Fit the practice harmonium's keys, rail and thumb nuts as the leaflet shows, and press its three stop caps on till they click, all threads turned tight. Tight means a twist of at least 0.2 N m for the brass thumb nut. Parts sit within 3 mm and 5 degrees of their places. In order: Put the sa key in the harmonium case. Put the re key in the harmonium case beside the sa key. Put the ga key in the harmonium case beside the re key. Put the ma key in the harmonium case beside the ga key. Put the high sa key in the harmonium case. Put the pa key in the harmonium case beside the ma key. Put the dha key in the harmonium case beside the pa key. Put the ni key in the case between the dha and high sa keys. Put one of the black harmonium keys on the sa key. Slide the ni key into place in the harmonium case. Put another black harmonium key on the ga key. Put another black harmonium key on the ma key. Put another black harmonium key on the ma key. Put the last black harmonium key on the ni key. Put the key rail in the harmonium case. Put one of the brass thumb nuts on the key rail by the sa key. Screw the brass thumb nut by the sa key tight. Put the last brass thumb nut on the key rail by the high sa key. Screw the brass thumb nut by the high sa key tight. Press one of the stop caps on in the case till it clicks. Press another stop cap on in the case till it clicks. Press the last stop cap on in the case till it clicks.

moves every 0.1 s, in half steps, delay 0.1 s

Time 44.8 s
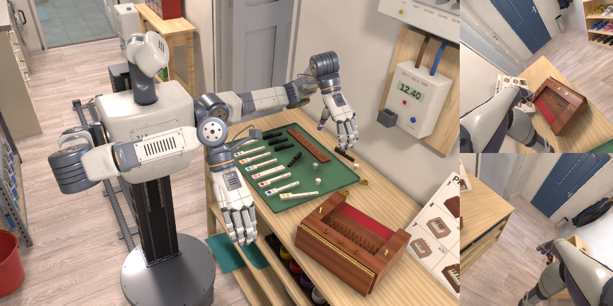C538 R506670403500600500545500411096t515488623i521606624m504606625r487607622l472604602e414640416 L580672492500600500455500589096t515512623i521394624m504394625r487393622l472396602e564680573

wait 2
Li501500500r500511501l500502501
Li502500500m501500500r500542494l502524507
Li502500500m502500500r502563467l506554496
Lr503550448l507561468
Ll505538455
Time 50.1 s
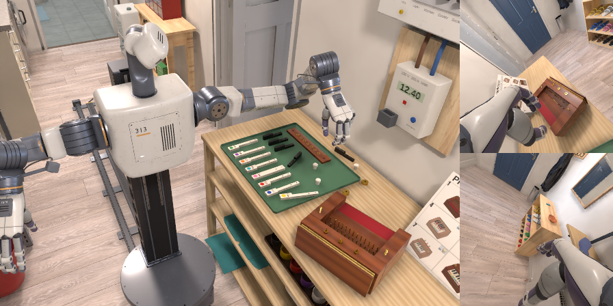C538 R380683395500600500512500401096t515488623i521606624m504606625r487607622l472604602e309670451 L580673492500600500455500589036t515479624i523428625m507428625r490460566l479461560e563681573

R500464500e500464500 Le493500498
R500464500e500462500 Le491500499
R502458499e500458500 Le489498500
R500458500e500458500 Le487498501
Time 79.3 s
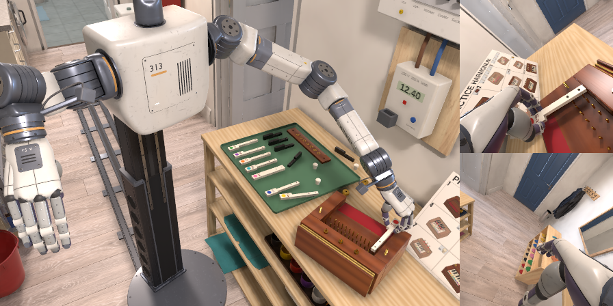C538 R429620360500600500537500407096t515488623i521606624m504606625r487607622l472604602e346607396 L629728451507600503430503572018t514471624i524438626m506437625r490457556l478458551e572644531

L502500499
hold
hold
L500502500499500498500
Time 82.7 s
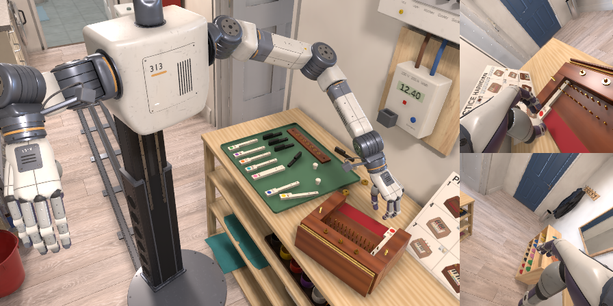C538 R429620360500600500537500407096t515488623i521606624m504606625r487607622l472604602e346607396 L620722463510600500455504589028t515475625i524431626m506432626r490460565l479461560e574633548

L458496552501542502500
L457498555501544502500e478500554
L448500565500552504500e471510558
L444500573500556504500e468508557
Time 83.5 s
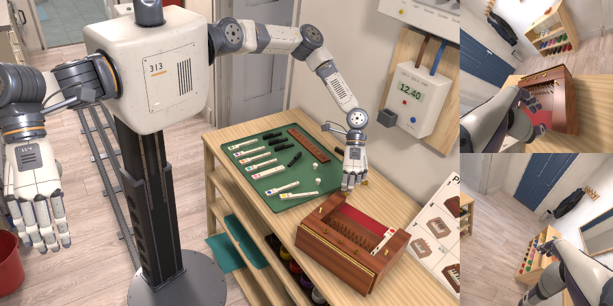C538 R429620360500600500537500407096t515488623i521606624m504606625r487607622l472604602e346607397 L598720491506600494529504596028t515475625i524431626m506432626r490459566l479461560e566627569

L420504605501582504500
L420504603501582504500
L420512605503582503500
L420522605505584502500
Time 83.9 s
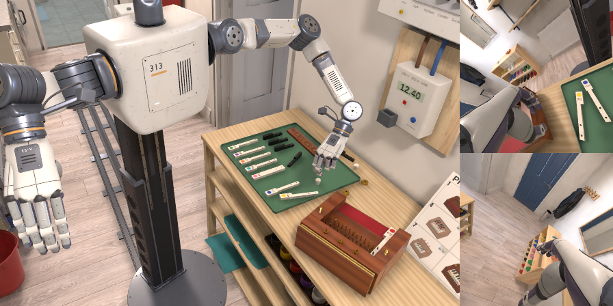C538 R429620360500600500537500407096t515488623i521606624m504606625r487607622l472604602e346607397 L582720512500600492576504564028t515475625i524431626m506432626r490459566l479461560e564620575

L418536606505584502500
L418544606505582502500
L418554606504582500500
L420558605504582500500
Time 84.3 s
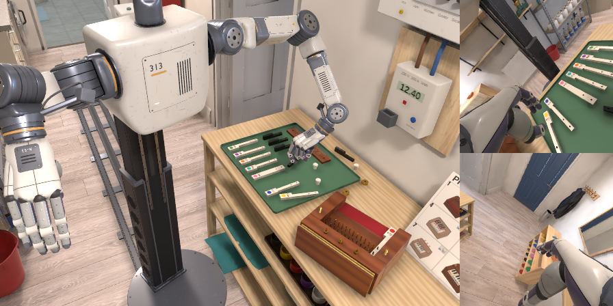C538 R429620360500600500536500407096t515488623i521606624m504606625r487607622l472604602e346607397 L565726533496600496599504512028t515475625i524431626m506432626r490459566l479461560e562618577

L420562603504582500500
L420562603504582499500
L422560603504582499500
L423556600502580499500
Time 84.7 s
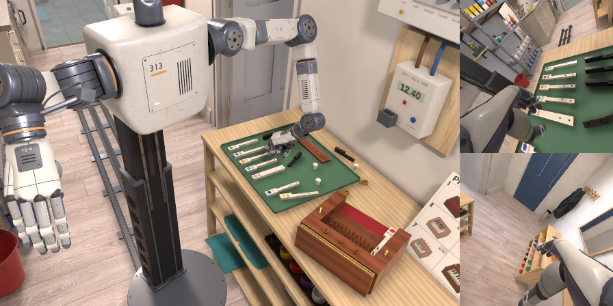C538 R429620360500600500536500407096t515488623i521606624m504606625r487607622l472604602e346607397 L549738554495600500589504455028t515475625i524431626m506432626r490459566l479461560e561621578

L429546589501572497500e493530498
L439538575501560497500
L458526552501544497500
L474514533502526499500
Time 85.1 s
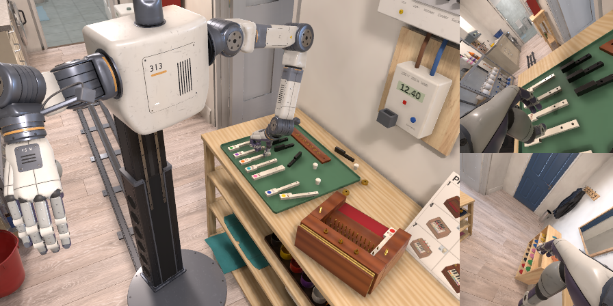C538 R429620360500600500537500407096t515488623i521606624m504606625r487607622l472604602e346607397 L534748573497600502556504417028t515475625i524431626m506432626r490459566l479461560e559627578

L489506515502512499500
hold
hold
L500502500500500500500t500499500i500502500m500501500
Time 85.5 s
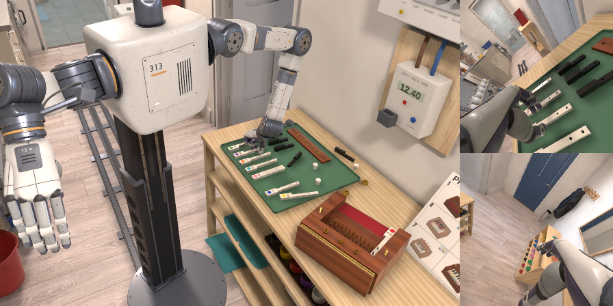C538 R429620360500600500537500407096t515488623i521606624m504606625r487607622l472604602e346607396 L531750577498600504545504411028t515475625i524431626m506432626r490459566l479461560e558630578

L500516500
L501530502
L501536502
L501534502
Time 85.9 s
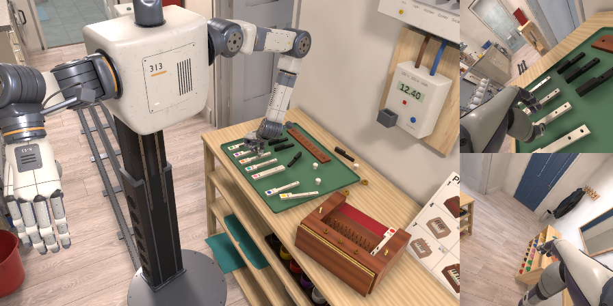C538 R429620360500600500537500407096t515488623i521606624m504606625r487607622l472604602e346607396 L531753577498600504545504411026t515474625i524433626m506432626r490459566l479461560e558632578

L500528500
L498524501
L500514500
hold
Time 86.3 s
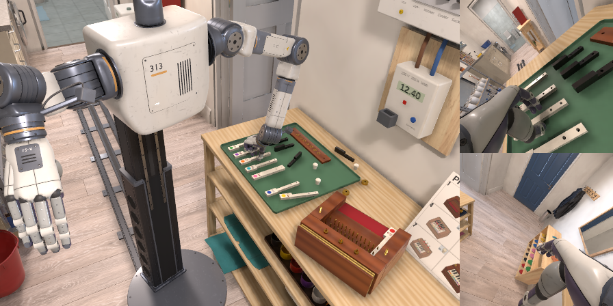C538 R429620360500600500537500407096t515488623i521606624m504606625r487607622l472604602e346607396 L531759577498600504545504411026t515474625i524433626m506432626r490459566l479461560e556637576

hold
hold
Lt499495500i500507500m500506500
hold
Li500508499m500506499
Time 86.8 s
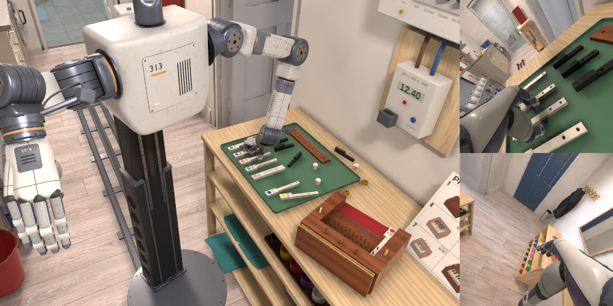C538 R429620360500600500537500407096t515488623i521606624m504606625r487607622l472604602e346607397 L531759577498600503545504411024t515473625i524434626m506434626r490459566l479461560e556638576

Lt500494499i500508499m500506499
Lt500494500i500507500m500505500
Li500505500m500505500
Lt500500499i499500499m500505500
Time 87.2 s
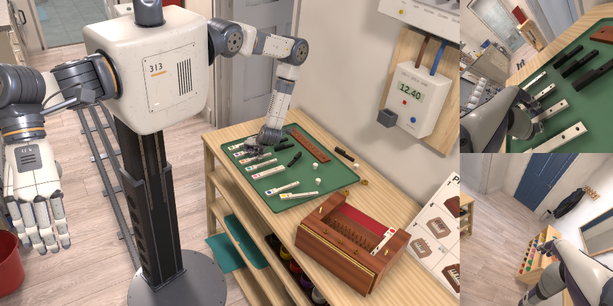C538 R429620360500600500536500407096t515488623i521606624m504606625r487607622l472604602e346607397 L531760577498600503545504411011t515468625i524444626m506442625r490459566l479461560e556638576

Lt500495498i499505498m500501499
Lt501488497i498507498m500503498r500500498l500500499
Lt502481494i498510497m500505496r500500497l501500497
Lt502479493i498510496m500507496
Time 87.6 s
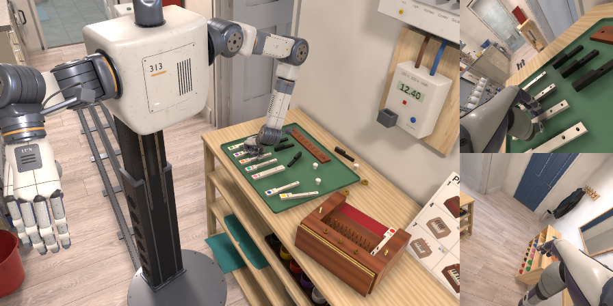C538 R429620360500600500536500407096t515488623i521606624m504606625r487607622l472604602e346607397 L531760577498600503545504411009t515469624i524445626m506443625r490459566l479461559e556638576

L498494501r500500497l501500497
L500482500t502481494m499508497r500500497
L501458502l500500498
L500436500499502498500r500500497l500500498
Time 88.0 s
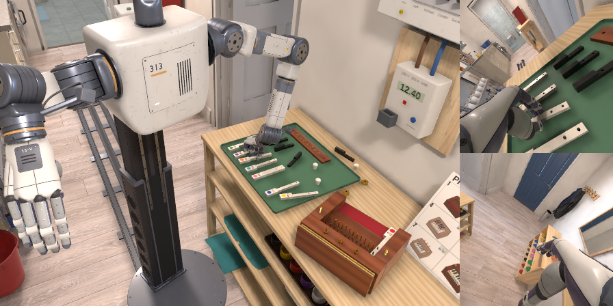C538 R429620360500600500537500407096t515488623i521606624m504606625r487607622l472604602e346607396 L531758577498600504545504411007t514467624i524446626m507443625r490460562l479461556e556637577

L500412500
L500396500497500499500t503481494m499508496r500499497l500499498
L500390500
L498392501496500500500
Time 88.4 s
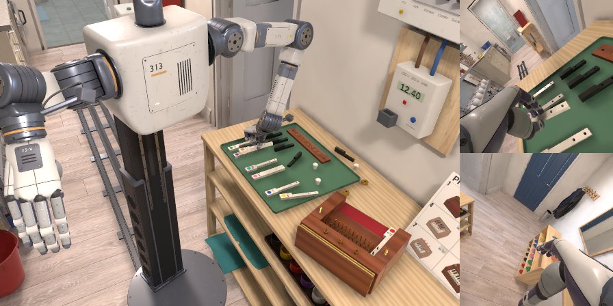C538 R429620360500600500537500407096t515488623i521606624m504606625r487607622l472604602e346607396 L531741577499600503545503411007t514467624i524446626m506443625r491460559l479460554e559621580

L498404501r499499498l500499498
L500420500497500499500
L500446500
L500470500
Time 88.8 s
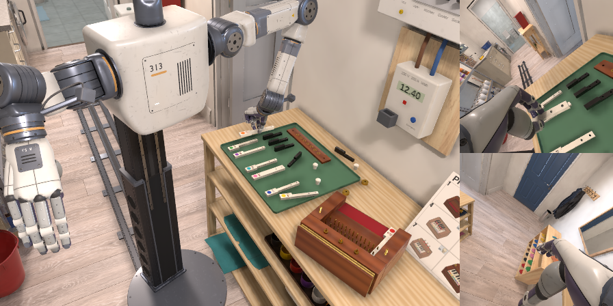C538 R429620360500600500537500407096t515488623i521606624m504606625r487607622l472604602e346607396 L531721577500600501545501411007t514467625i524446626m506443625r490458556l478459551e560601581

L500488500
hold
hold
hold
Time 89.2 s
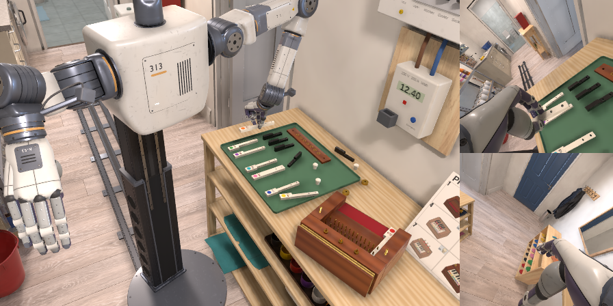C538 R429620360500600500537500407096t515488623i521606624m504606625r487607622l472604602e346607396 L530717577500600500545500411007t514467625i524446626m506443625r490458556l478459551e559597581

hold
B500500505
B500500518
B501499536
B501499552
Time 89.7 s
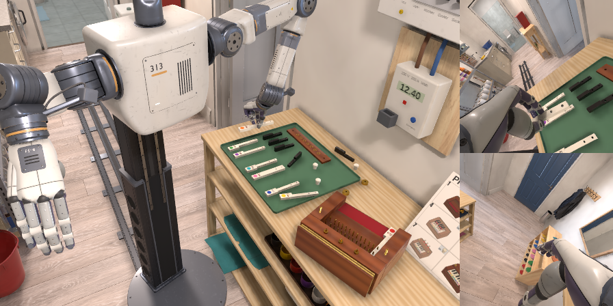C538 R432620360500600500538500408096t515488623i521606624m504606625r487607622l472604602e348607395 L529717579500600501547501412007t514467625i524446626m506443625r490458556l478459551e558597583

B502500561
B501500562
Lt504481494r500499500 B501499555
B501500543
